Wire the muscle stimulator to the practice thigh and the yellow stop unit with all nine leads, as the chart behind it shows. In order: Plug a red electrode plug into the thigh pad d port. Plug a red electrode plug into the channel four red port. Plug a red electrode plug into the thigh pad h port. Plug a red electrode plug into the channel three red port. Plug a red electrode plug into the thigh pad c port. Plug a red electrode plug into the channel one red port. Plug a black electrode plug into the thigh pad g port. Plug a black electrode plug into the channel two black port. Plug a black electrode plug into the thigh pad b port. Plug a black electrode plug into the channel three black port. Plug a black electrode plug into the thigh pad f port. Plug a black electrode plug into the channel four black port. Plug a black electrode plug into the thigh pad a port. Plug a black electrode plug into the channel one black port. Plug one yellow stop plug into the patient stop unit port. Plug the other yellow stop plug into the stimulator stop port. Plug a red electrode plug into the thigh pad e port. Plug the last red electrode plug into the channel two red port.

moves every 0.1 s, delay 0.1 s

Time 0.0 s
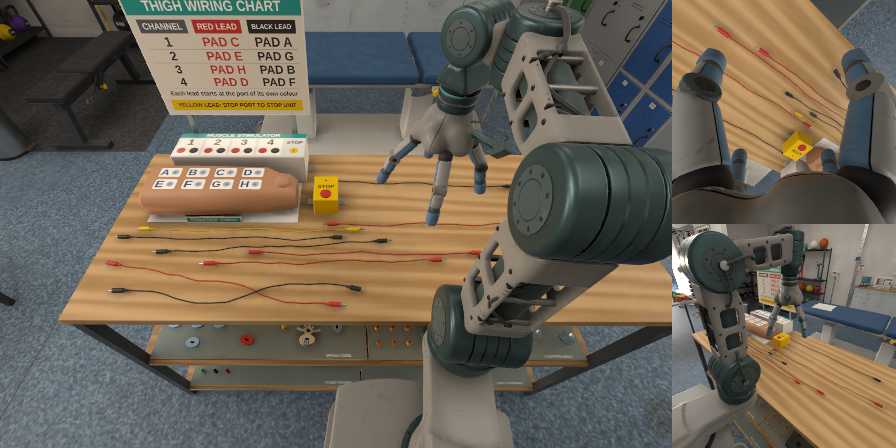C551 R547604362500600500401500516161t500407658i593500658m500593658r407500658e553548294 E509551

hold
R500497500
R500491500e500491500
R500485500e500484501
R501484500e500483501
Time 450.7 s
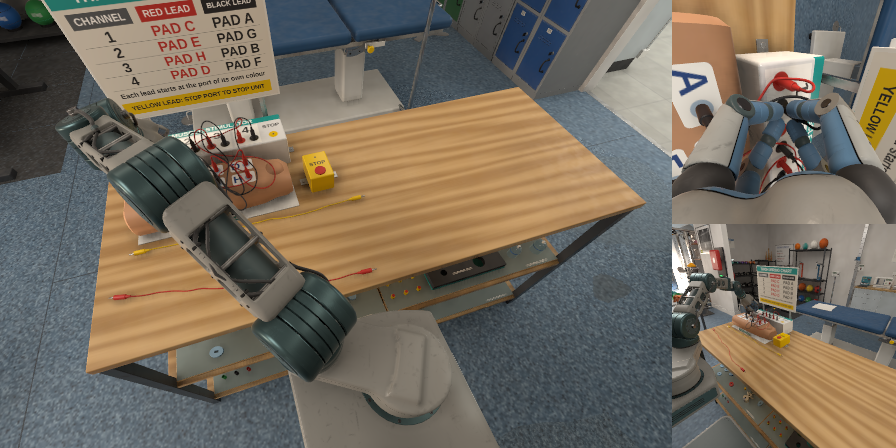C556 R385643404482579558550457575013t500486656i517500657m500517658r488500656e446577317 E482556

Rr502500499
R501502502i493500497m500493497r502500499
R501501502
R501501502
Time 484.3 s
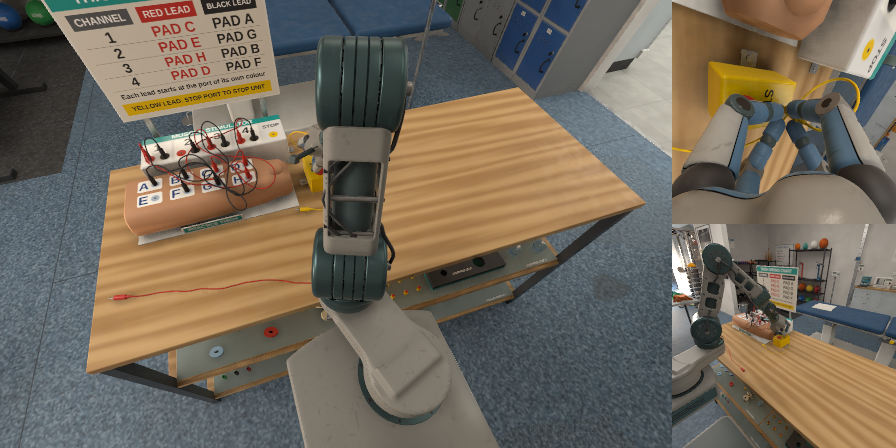C556 R488654414474580555526451583012t500486655i517500657m500517656r489500655e507550329 E482556

hold
R502502501
R504502502
hold
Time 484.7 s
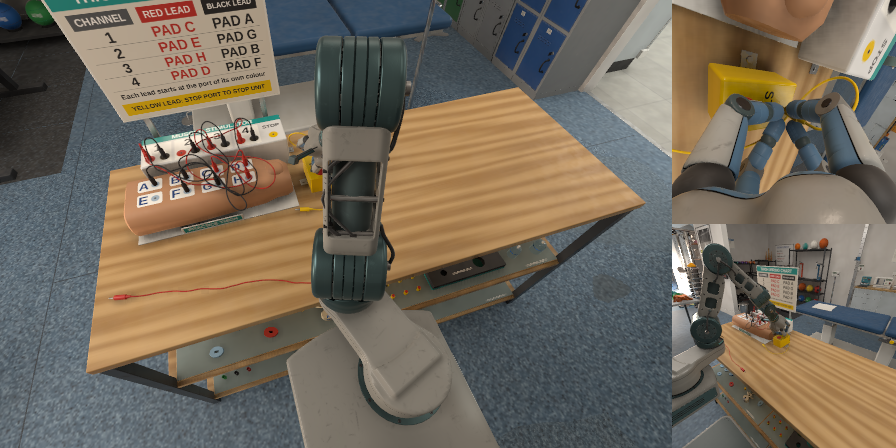C556 R488655414474579555526451583012t500486655i517500657m500517656r489500655e507550330 E482556

R502501500500500500500
R501501500
hold
hold
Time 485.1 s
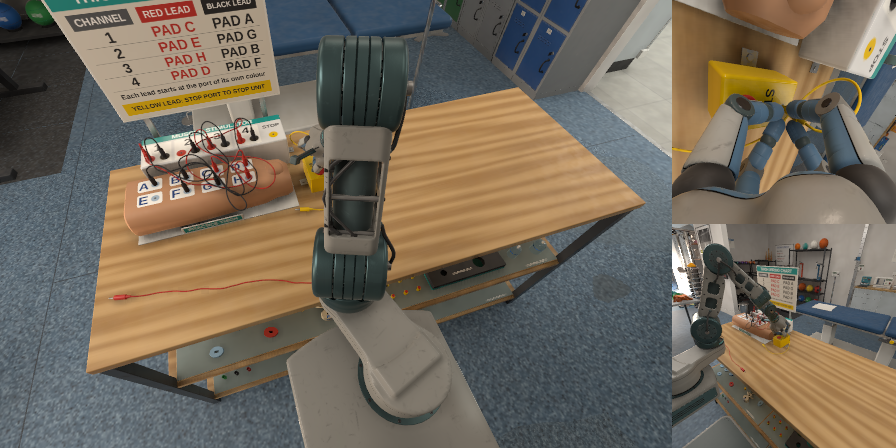C556 R489655414474579555526451583012t500486655i517500657m500517656r489500655e508551330 E482556

R499501500
R497501499
R497501498
R498501499
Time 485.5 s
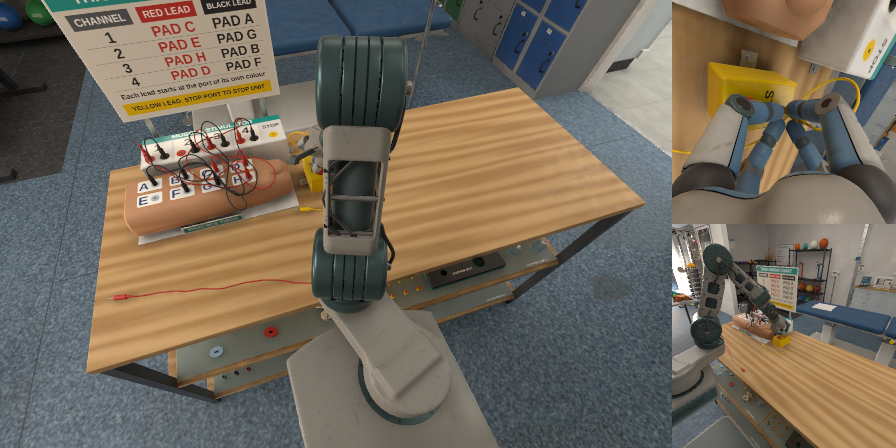C556 R488655414474579555526451583012t500486655i517500657m500517656r489500655e508550330 E482556

R501501501
R503502502
R503502502
R502501501
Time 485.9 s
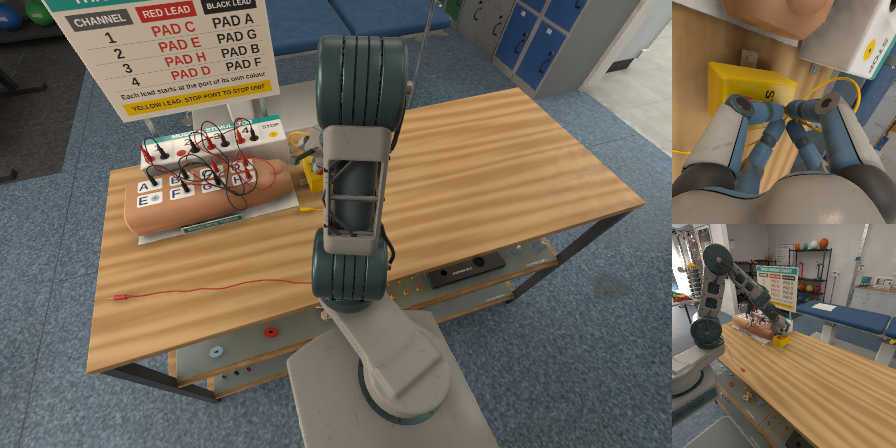C556 R489655414474579555526451583012t500486655i517500657m500517656r489500655e508551330 E482556

R500501500
R499501499
hold
hold
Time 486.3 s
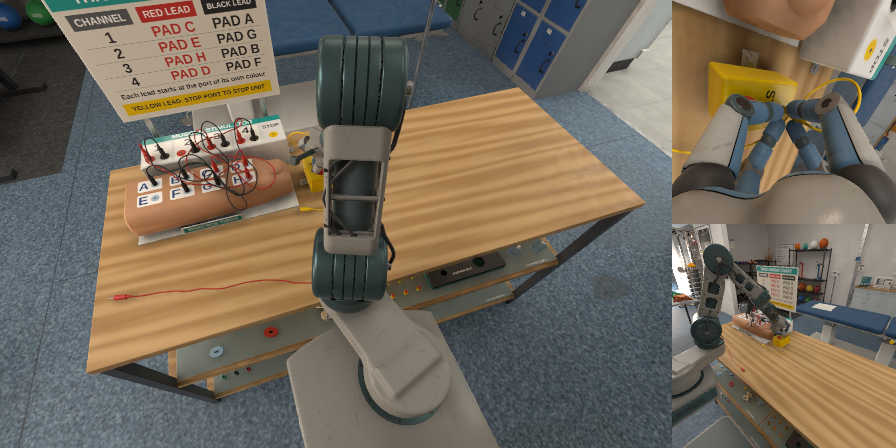C556 R488655414474579555526451583012t500486655i517500657m500517656r489500655e508551330 E482556

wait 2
Rt500498501i497500499m500498499r497500501
Rt500493502i503500500m500503500r491500502
Rt500490502i507500501m500507501r487500503
Rt500491501i507500500m500507501r489500502
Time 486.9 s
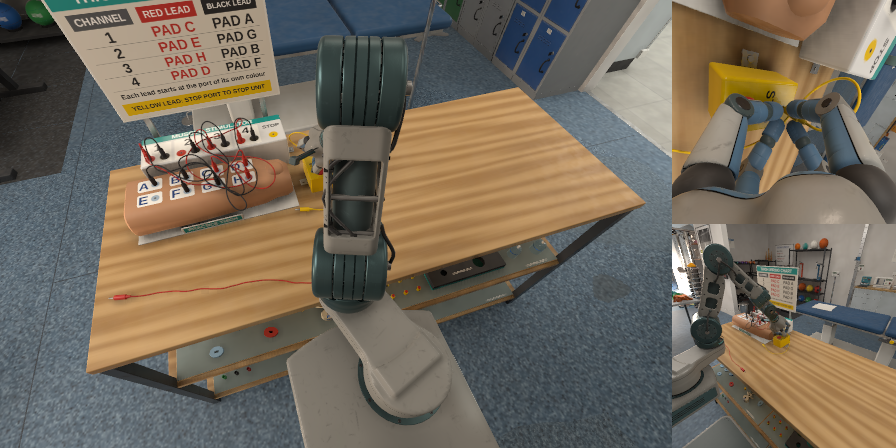C556 R488655414474579555526451583018t500482657i519500657m500519657r484500656e508551330 E482556

hold
Ri502500500m500502500
Rt500497501
hold
R499500500t500497501
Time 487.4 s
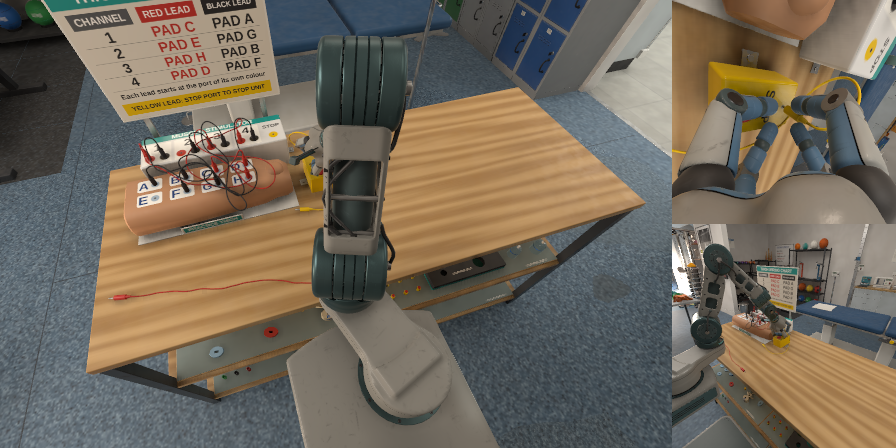C556 R488655414474579555526451583029t500477657i525500658m500525657r475500657e508551330 E482556

R499499500
R498499502497500501500t500496501
R497499505493500502500t500497501
R497498507492500503500t500498501
R498497506492500502500t500500501
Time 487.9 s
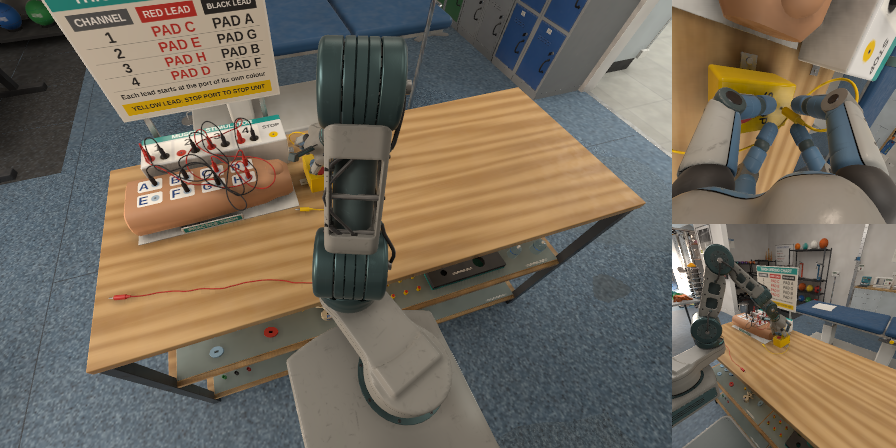C556 R488655415473582551526455585032t500474657i525500658m500525657r475500658e508551331 E482556

R499497504t500501500
Rt500502499
R500500500
hold
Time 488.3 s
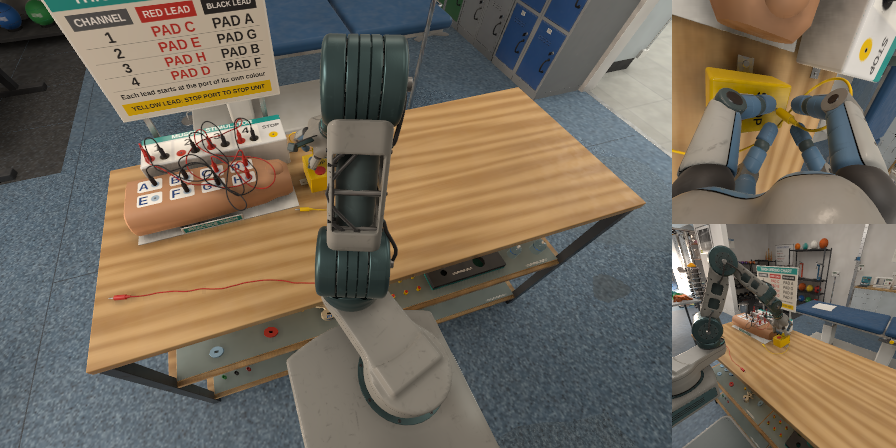C556 R487654416472585545527462588031t500475658i525500658m500525657r475500658e509552333 E482556

Rt500506500i494500500m500495500r506500500
Rt500504500i497500499m500498499r503500499
Rt500507497i489500495m500489495r511500495
Rt500505500i495500500m500496500r505500500
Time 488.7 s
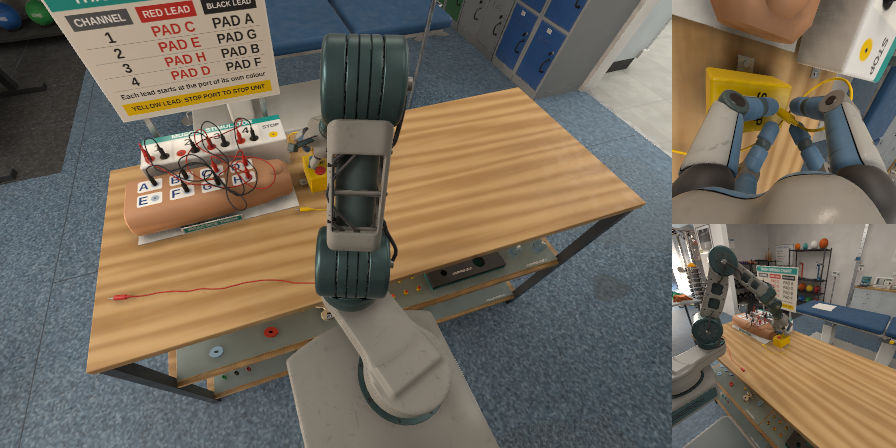C556 R487654416472585545527462588024t500479657i522500657m500522657r479500657e509552333 E482556

Ri498500501m500495501r502500501
Ri505500502m500505502r500500502
R500501500t500503501r503500501
Rt500504498i492500497m500493497r507500497
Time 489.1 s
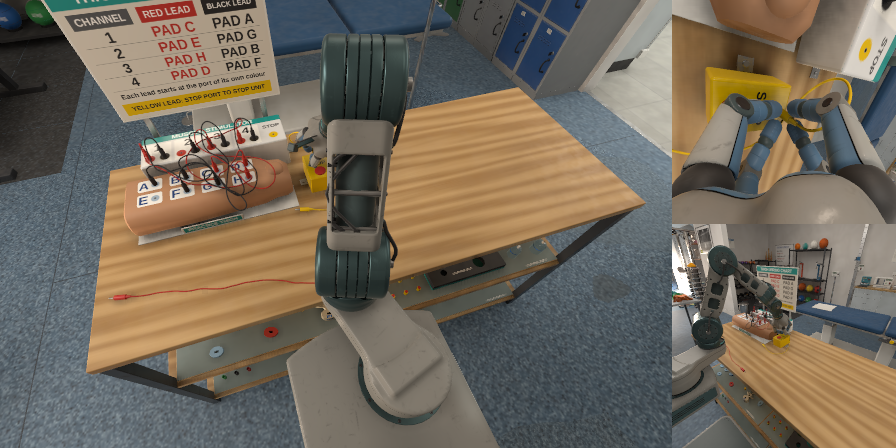C556 R487654416472585545527462588016t500484657i519500657m500519657r483500657e509552333 E482556

Rt500511494i480500491m500480491r516500491
Rt500501500i496500500m500497500r501500500
Rt500502500i497500498m500498499r503500499
Rt500508496i487500493m500488493r512500494
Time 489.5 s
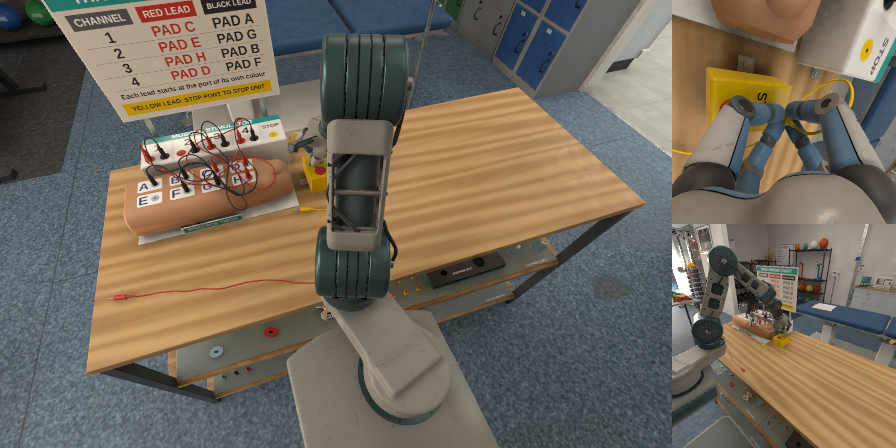C556 R487654416472585545527462588009t500488656i516500656m500516656r488500655e509552333 E482556

Rt500514491i477500485m500477486r522500486
hold
Rt500508496i485500492m500485492r513500493
Rt500507497
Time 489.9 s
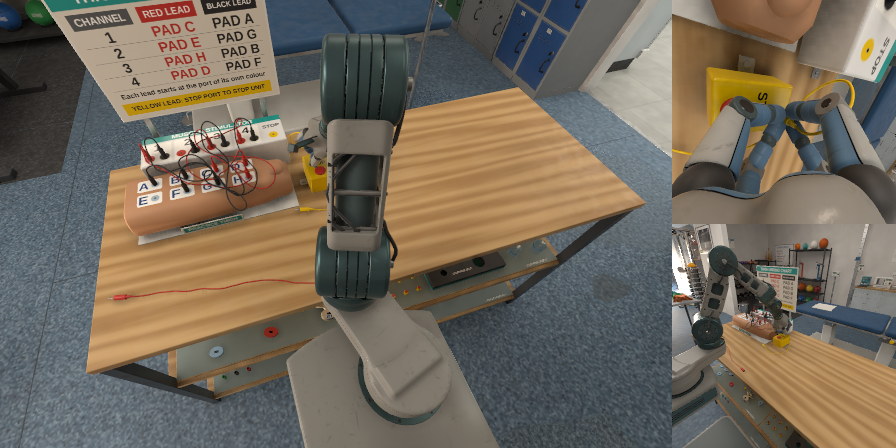C556 R487654416472585545527462588007t500490655i515500655m500516656r490500655e509552333 E482556

hold
R500500501t500507496
R500501501t500509495i482500490m500483490r516500491
Rt500511494i480500488m500480488r518500489
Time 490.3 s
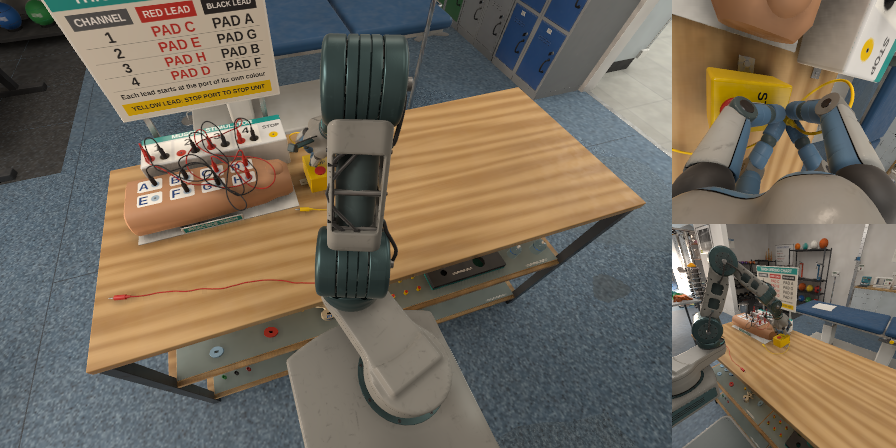C556 R487654416472585545527462588008t500490655i516500656m500516656r490500655e509552333 E482556

R500502500t500512493i478500486m500478486r520500487
R499503501
R499505503
R499505503
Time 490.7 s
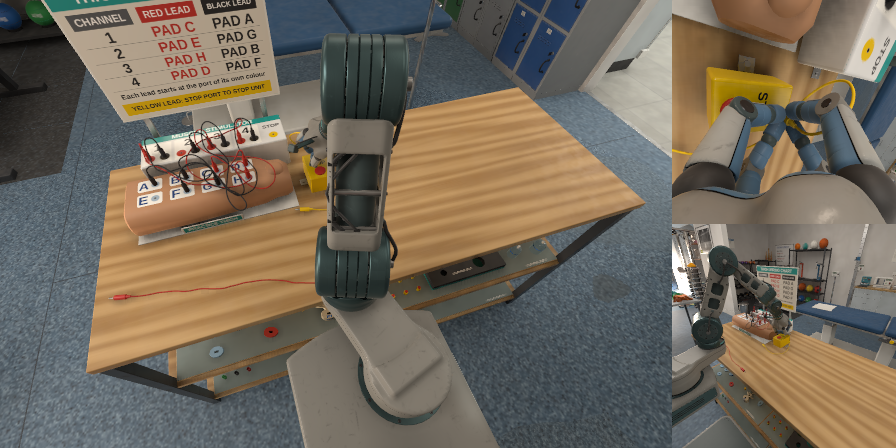C556 R487655417472585545527462588007t500490655i516500656m500516655r490500655e509552334 E482556

R499506502
R499507502
R499508502
R500509501
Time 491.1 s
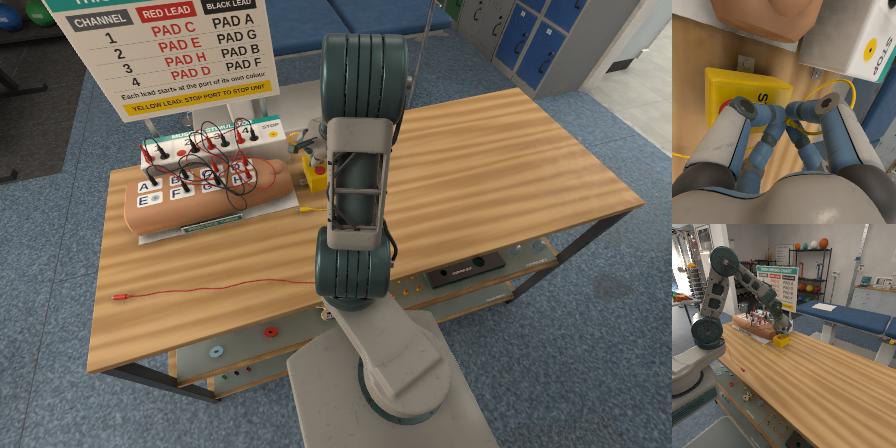C556 R487655417472585545527462588007t500490655i516500656m500516656r491500654e509552335 E482556

R499509502
R499507502e497504503
Ri477501486m501477486r519501488
hold
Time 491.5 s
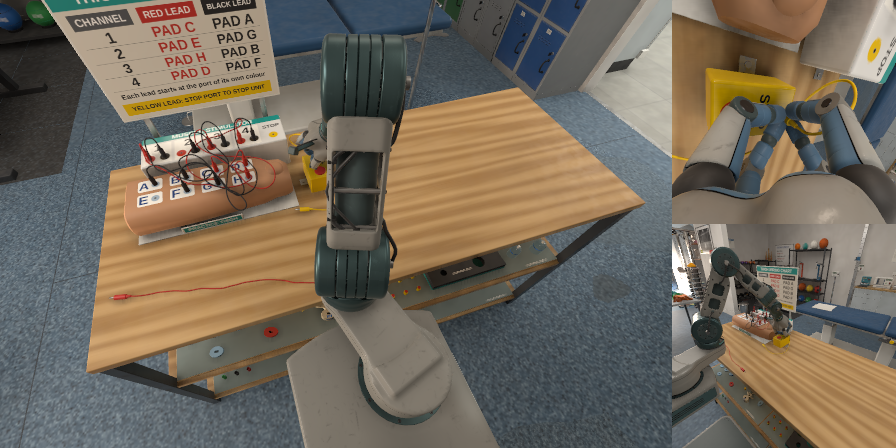C556 R487656417471584545527462588007t500490655i516500656m500516655r491500654e508553336 E482556

Rt500511494i477501486m501477486r519501488
Ri477501486m501477486r518501488
R499503502i477501486m501477486r518501488
R499500502i477501486m501477486r518501488
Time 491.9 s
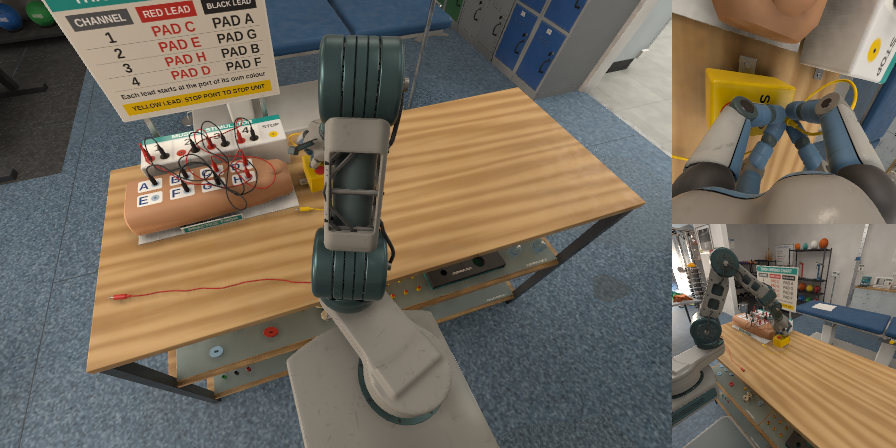C556 R487656417472585545527462588007t500490655i516500656m500516655r491500654e508553335 E482556

R499499502i477502486m501477486r519502488
R500499502i477502486m501477486r519502488
Ri477502486m501477486r519502488
Ri477502486m501477486r519502488
Ri477502486m501477486r519502488
Ri477502486m501477486r519502488
Rt500508496i483502490m501482490r514502492
Rt500503498i494501497m500494497r505501497
Rt500499500i501500500m500501500r499500500
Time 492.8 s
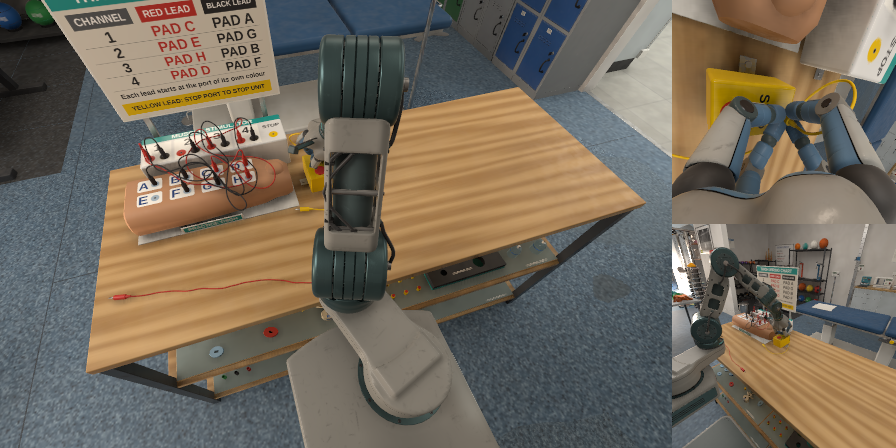C556 R487656417472585545527462589007t500490655i516500656m500516656r490500655e508553335 E482556

Rt500497500i503500500m500503500r497500500
R500500502500501501500t500495500i505500500m500505500r495500500
Rt500487501i510500500m500510500r488500501
R500501500500500500500t500486502i508500501m500507501r486500502
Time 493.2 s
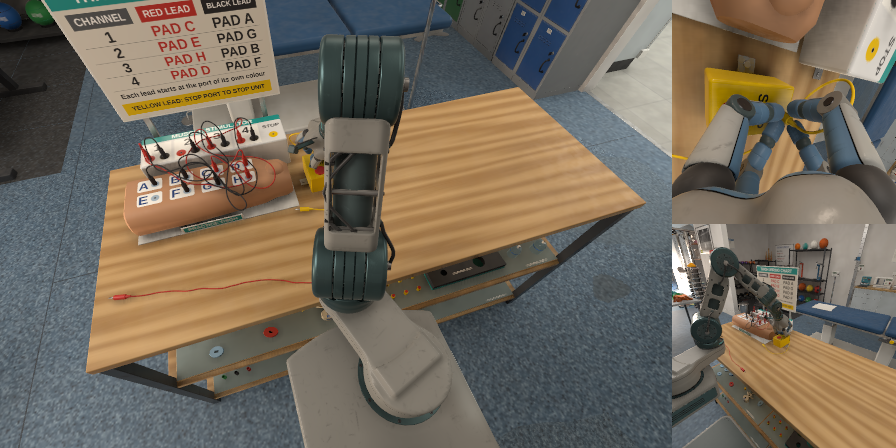C556 R487656417472585545527462588014t500486655i519500656m500519656r487500655e508553335 E482556

Ri503500501m500503501r491500502
Ri500500501m500500501r495500502
R500501498t500497501i501500500m500501500r499500501
Rt500499501i501500500
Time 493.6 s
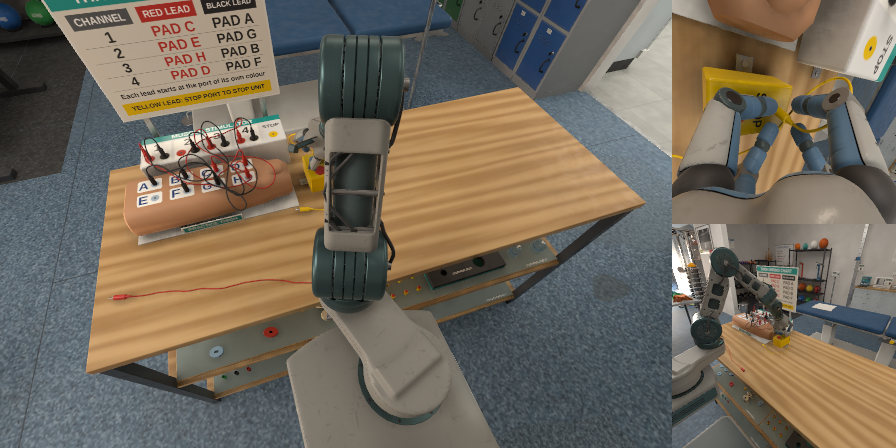C556 R487655417472584545527462588030t500476656i525500657m500526657r477500656e508553335 E482556

R501499497
R501496497
R501496498
hold
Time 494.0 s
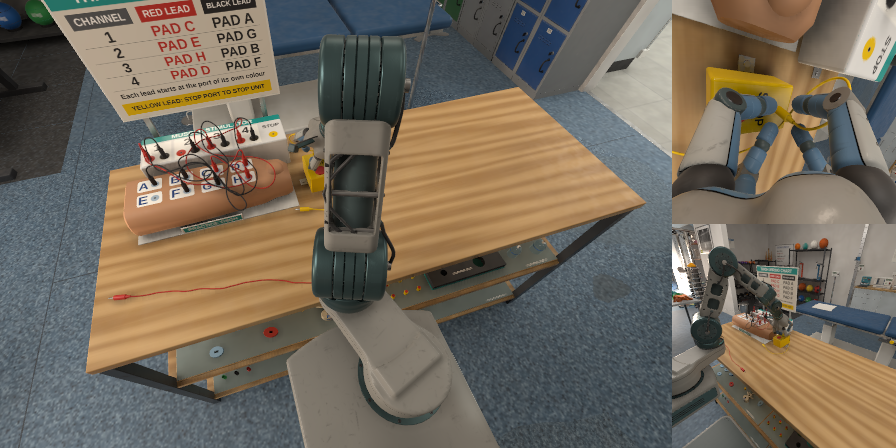C556 R487654416472585545527462588032t500475657i526500657m500527657r476500657e508552333 E482556

Rt500499501i499500501m500499501r498500501
Rt500499500i499500500m500500501r500500501
R501497499r501500500
R503482496i500500499r500500499
R505465493t500499500i501500500r498500500
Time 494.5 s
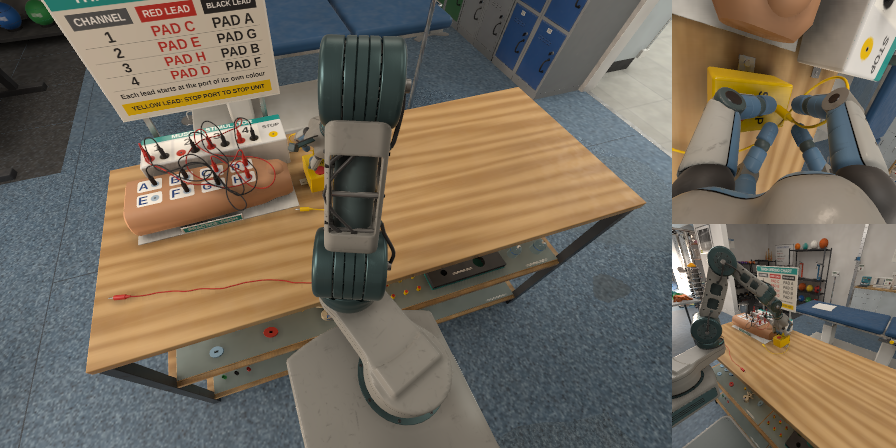C556 R488653416472585545527462588033t500474657i525500657m500527658r476500657e508552332 E482556

R506453490500498501500r497500501
R508449487500496501500t500499501i502500501r497500501
R509449484501492502500r498500500
R509453482502487503500i501500500
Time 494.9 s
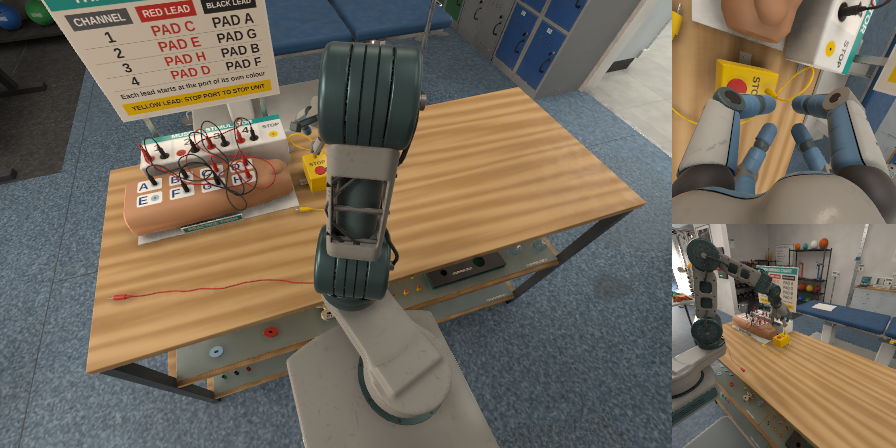C556 R490633411469584544524462589035t500473658i527500657m500527658r473500658e509548320 E482556

R509464482503483504500
R509476483503481504500
R508488483503481505500
R508496483503481506500
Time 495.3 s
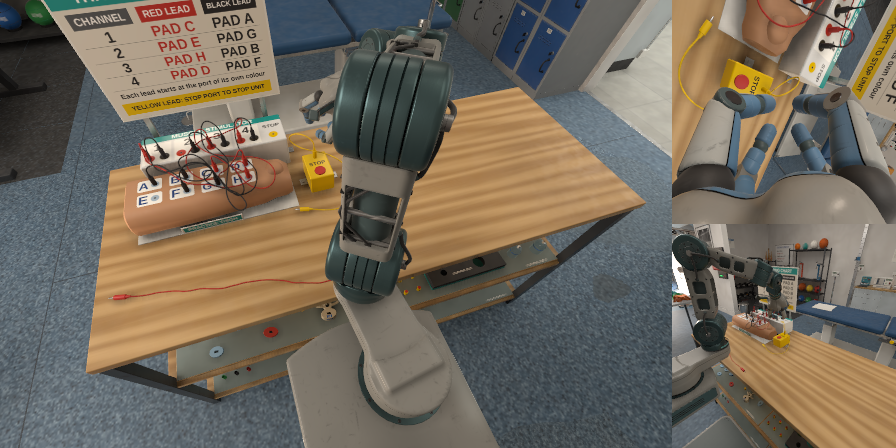C556 R493619403455580539504458591035t500473658i527500657m500527658r473500657e514546313 E482556

R509504483503481506500
R510510483502480506500
R511516483502480506500
R511522483502481506500
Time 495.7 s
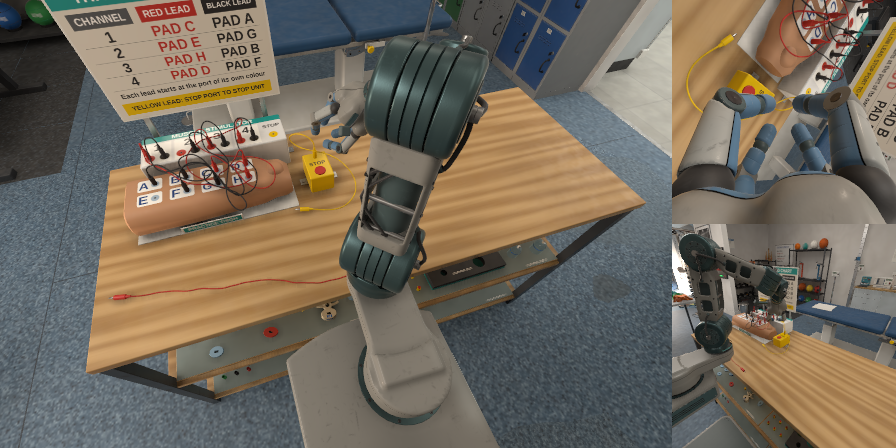C556 R497622394437574526480453586035t500473658i527500657m500527658r473500657e525547320 E482556

R510528482501482507500
R509533482501482508500
R508541485502483508500
R505549487502484507500
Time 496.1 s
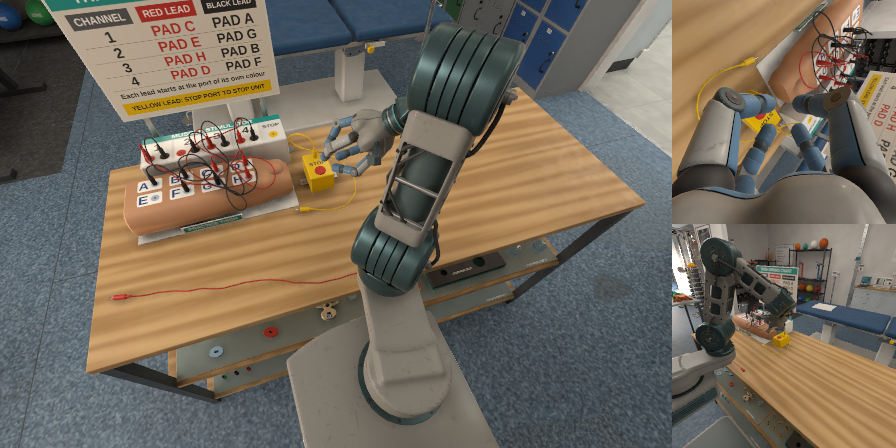C556 R501633387426566511465448578035t500473658i527500657m500527658r473500657e535549330 E482556

R500553491502488505500
R497553495501491503500
R495546498500494501500
R496536499500497500500
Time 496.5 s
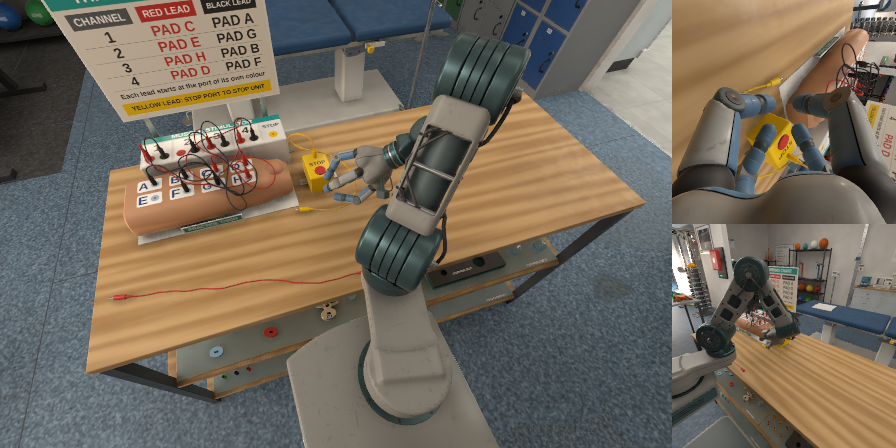C556 R500656383420560499457443570035t500473658i527500657m500527658r473500657e549560347 E482556

R497520499
R499506500
hold
R500499500500500500500
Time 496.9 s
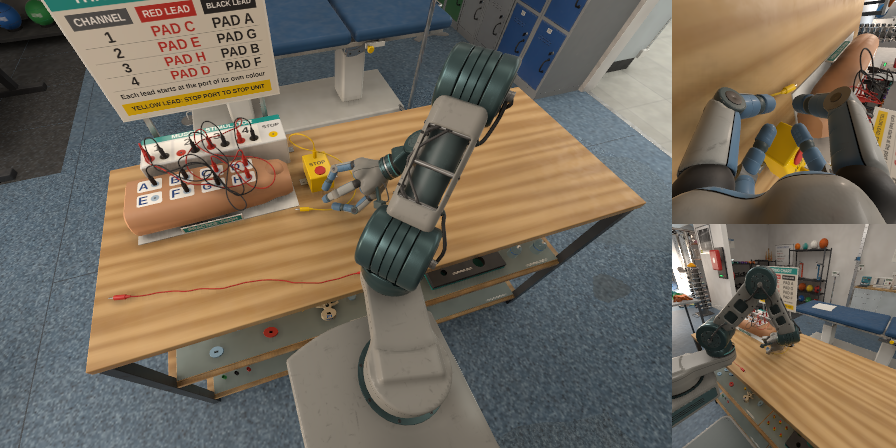C556 R499663383420560498456443570035t500473658i527500657m500527658r473500657e551565354 E482556

hold
R498500500
R486501498
R472502496
R466503495e474498500
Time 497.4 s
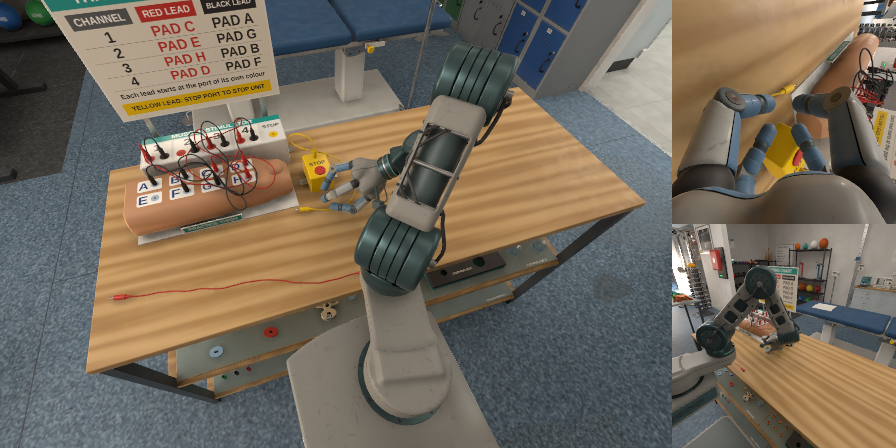C556 R497663383420560498456443569035t500473658i527500657m500527658r473500657e549565354 E482556

R467504495500501500500
R475507496
R484509497
R492509498
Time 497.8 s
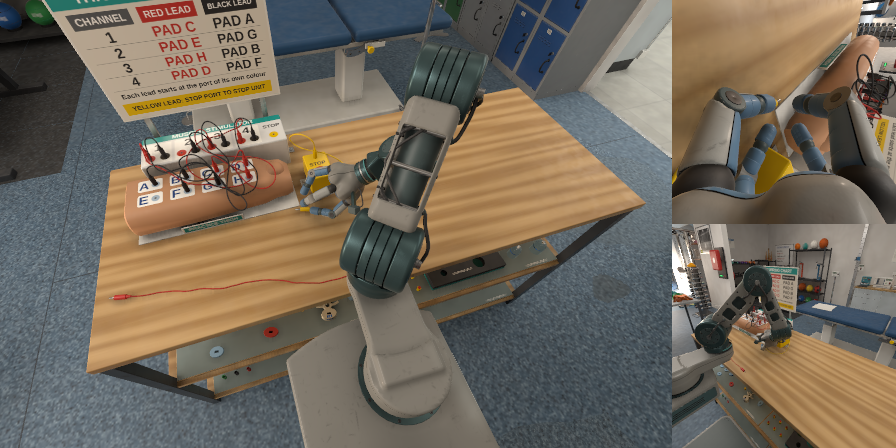C556 R484666381420560498456443570035t500473658i527500657m500527658r473500657e540566356 E482556

R497508499
R500507500
R500506501
R500506500
